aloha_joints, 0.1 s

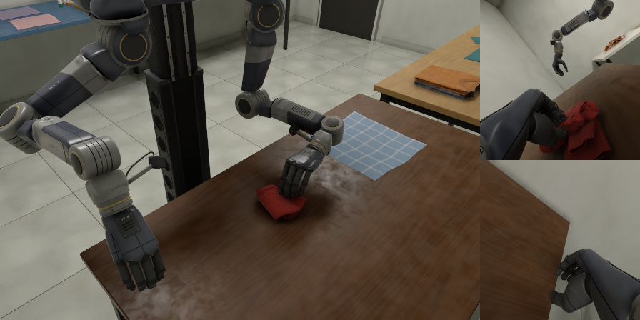R joints 89 60 -88 103 53 -62 13, 465 -382 252, 0 0 -100, 100 0 0, 28, tips 15 25 124, 21 69 125, 4 68 125, -12 69 122, -28 71 109. L joints 66 -3 -54 89 73 -87 -92, 389 44 174, 15 -60 -79, -20 76 -62, 3, tips 14 -34 125, 21 -52 126, 3 -51 127, -12 -47 122, -28 -49 109. Torso joints 610. Base. Camera 927 -499 835, -65 47 -59, 60 80 -1
[1.160, -0.046, -0.942, 1.553, 1.278, -1.526, -1.607, 0.03, 0.014, -0.034, 0.125, 0.021, -0.052, 0.126, 0.003, -0.051, 0.127, -0.012, -0.047, 0.122, -0.028, -0.049, 0.109, 1.558, 1.051, -1.542, 1.798, 0.927, -1.075, 0.223, 0.29, 0.015, 0.025, 0.124, 0.021, 0.069, 0.125, 0.004, 0.068, 0.125, -0.012, 0.069, 0.122, -0.028, 0.071, 0.109, 0.610, 0.000, 0.000, 0.000]

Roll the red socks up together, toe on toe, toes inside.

[1.153, -0.044, -0.943, 1.581, 1.237, -1.525, -1.574, 0.00, 0.016, -0.049, 0.120, 0.021, -0.044, 0.122, 0.004, -0.045, 0.124, -0.012, -0.048, 0.122, -0.027, -0.049, 0.109, 1.559, 1.051, -1.542, 1.798, 0.927, -1.075, 0.223, 0.30, 0.015, 0.025, 0.124, 0.021, 0.069, 0.125, 0.004, 0.068, 0.125, -0.012, 0.069, 0.122, -0.028, 0.071, 0.109, 0.610, 0.000, 0.000, 0.000]
